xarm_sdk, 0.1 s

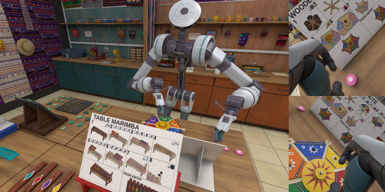R 414 64 915, 0 -1 -100, 74 67 0, 31, tips 24 22 136, 24 94 137, 9 54 93. L 421 505 912, 0 1 -100, -100 0 0, 16, tips 24 -32 133, 26 -83 136, 8 -54 93. Base. Camera 1252 595 1536, -70 -58 -43, -64 77 1
right.set_servo_cartesian([413.8, 63.9, 914.5, -179.7, 0.3, 132.3])
right.set_gripper_position(225)
right.move_thumb(23.9, 22.4, 135.7)
right.move_index(23.9, 94.0, 137.0)
right.move_middle(8.6, 54.5, 92.6)
left.set_servo_cartesian([421.0, 504.7, 911.8, 179.7, 0.7, -89.8])
left.set_gripper_position(115)
left.move_thumb(24.2, -32.3, 133.4)
left.move_index(25.9, -83.4, 135.8)
left.move_middle(8.3, -54.2, 92.7)
base.move(0.0, 0.0, 0.0)

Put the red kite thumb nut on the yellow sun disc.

right.set_servo_cartesian([413.5, 63.7, 914.5, -179.8, 0.3, 132.3])
right.set_gripper_position(223)
right.move_thumb(24.3, 22.4, 135.8)
right.move_index(24.0, 93.4, 136.5)
right.move_middle(8.6, 54.6, 92.6)
left.set_servo_cartesian([420.6, 504.2, 912.1, 179.8, 0.7, -89.8])
left.set_gripper_position(113)
left.move_thumb(24.4, -31.7, 133.4)
left.move_index(25.9, -83.5, 135.7)
left.move_middle(8.8, -54.8, 92.6)
base.move(1.0, -21.7, 0.9)
